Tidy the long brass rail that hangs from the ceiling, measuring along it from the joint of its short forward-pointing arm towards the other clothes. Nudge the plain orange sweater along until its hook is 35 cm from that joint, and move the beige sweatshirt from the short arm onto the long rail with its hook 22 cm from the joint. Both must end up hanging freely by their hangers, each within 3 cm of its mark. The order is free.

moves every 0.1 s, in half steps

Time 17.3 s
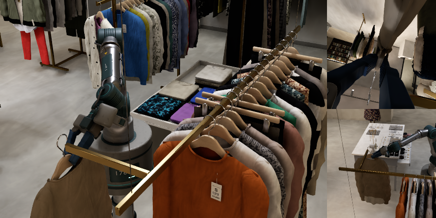C528 R426709546456552426586500449011e446661686

R524486541498470501500
R528490544498466501500
R532492544504464500500
R538492534504464500500
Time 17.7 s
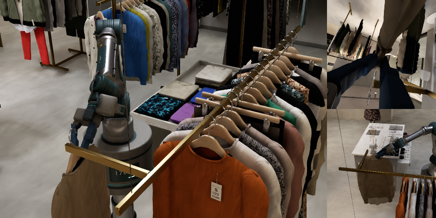C528 R432708554478552418597500474011e444656699

R543492525498466501500
R544496515498468501500
R544498510498470501500
R545500508501472502500
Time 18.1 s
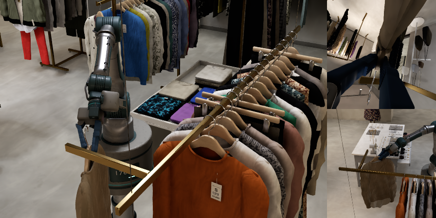C528 R442709557498552415600499498011e443655705

R546498505499472503500
R546500505499472503500
R551504507500468500500
R558504507500464500500
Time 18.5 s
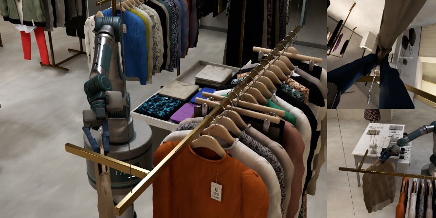C528 R453710557518551416598500521011e443655705

R560504506500464500500
R563506507503462501500
R564506505500462500500
R565504499497464499500
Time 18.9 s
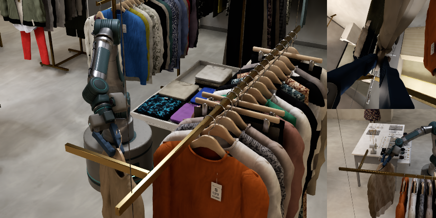C528 R466712558540551424588500547011e442656700

R570508495497464499500
R575514492500464500500
R579516483496464497500
R583516476492464493500
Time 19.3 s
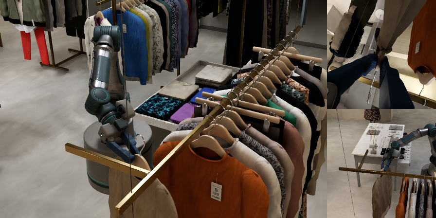C528 R482716554560548436573501569011e443660689

R580520476494466494500
R575520478498468496500
R563516482498472496500
R552510486498478496500
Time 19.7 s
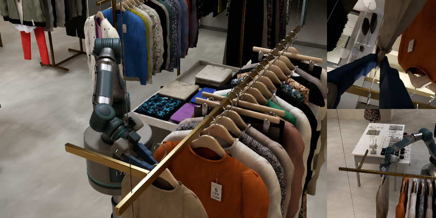C528 R495721549573547450557500582011e445667674

R536504492495486496500
R521502498497492499500
R508496502500496500500
R502494504
